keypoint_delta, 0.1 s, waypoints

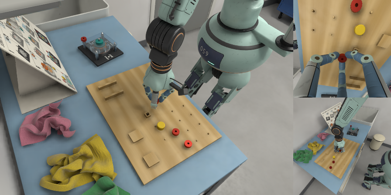R 63 555 449, 0 100 0, -96 0 -29, 19, tips 0 -17 146, 15 8 146, -15 9 146. Base. Camera 606, 4 77 64, 100 -6 0

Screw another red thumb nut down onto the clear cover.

R450490580479500507521500493t500506497i492496496m509495496 B500500500
